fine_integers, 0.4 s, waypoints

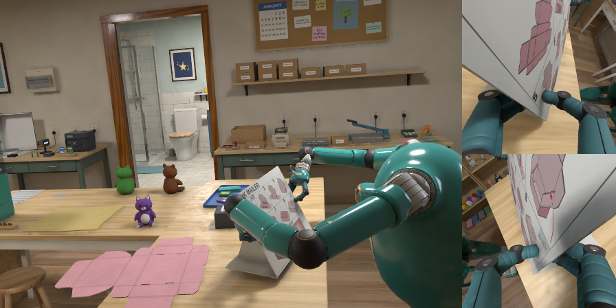R 477 -185 150, 5 73 -69, 93 -29 -24, 1, tips 0 -9 129, 12 10 129, -12 9 131. L 483 177 152, 4 -72 -69, -93 -27 23, 1, tips 0 12 129, 12 -6 131, -12 -6 131. Base. Camera -76 1454 732, 44 -88 -21, -90 -43 -8
47687,-18453,15040,-20191,-13333,-6308,118,0,-853,12901,1152,1006,12948,-1152,944,13091,48254,17706,15220,20059,-13610,6279,74,0,1212,12948,1152,-561,13051,-1152,-583,13065,0,0,0

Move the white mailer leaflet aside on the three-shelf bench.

41270,-32381,15005,-20189,-13341,-6306,0,0,-104,12405,1151,697,12698,-1152,124,12655,41278,3890,15167,20068,-13480,6369,0,0,411,12460,1151,142,12640,-1151,39,12647,4,17,1
